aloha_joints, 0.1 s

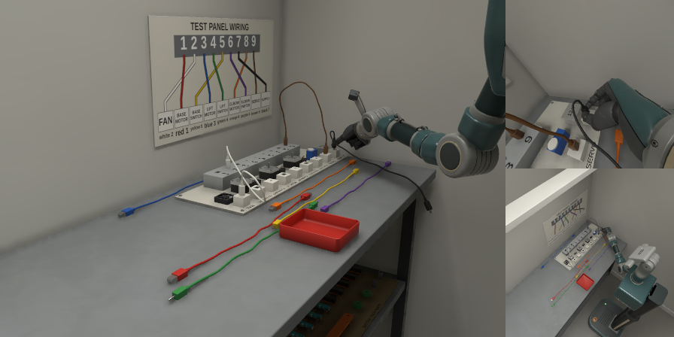R joints 14 12 35 78 -13 -35 78, 578 -548 55, 79 -4 -61, 0 -100 5, 0, tips 16 36 124, 17 57 125, 7 45 63, -10 43 56, -22 42 51. Torso joints 779. Base. Camera 13 854 399, 51 -81 -28, -85 -53 1
[0.252, 0.203, 0.610, 1.358, -0.221, -0.602, 1.355, 0.00, 0.016, 0.036, 0.124, 0.017, 0.057, 0.125, 0.007, 0.045, 0.063, -0.010, 0.043, 0.056, -0.022, 0.042, 0.051, 0.779, 0.000, 0.000, 0.000]

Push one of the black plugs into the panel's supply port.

[0.254, 0.194, 0.616, 1.330, -0.247, -0.567, 1.361, 0.00, 0.017, 0.055, 0.117, 0.020, 0.038, 0.117, 0.007, 0.045, 0.063, -0.010, 0.043, 0.056, -0.022, 0.042, 0.051, 0.779, 0.000, 0.000, 0.000]
